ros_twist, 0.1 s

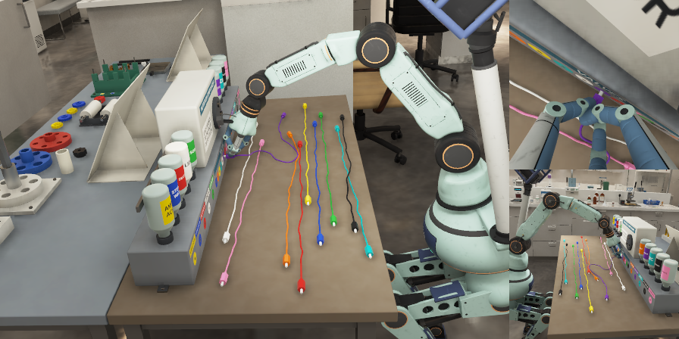R 651 -100 59, 46 -3 -89, 7 -100 7, 6, tips 0 -6 144, -11 -6 126, -5 14 148. Base. Camera 403 1345 767, 11 -88 -47, -99 -8 -9

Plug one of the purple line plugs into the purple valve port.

twist: {linear: {x: 0.004, y: -0.009, z: -0.007}, angular: {x: -0.02, y: -0.17, z: 0.28}}
gripper: {position: 0.000}
thumb: {thumb_x: 0.000, thumb_y: 0.000, thumb_z: 0.000}
index: {index_x: 0.000, index_y: 0.000, index_z: 0.000}
middle: {middle_x: 0.000, middle_y: 0.000, middle_z: 0.000}
cmd_vel: {linear: {x: 0.000, y: 0.000}, angular: {z: 0.00}}
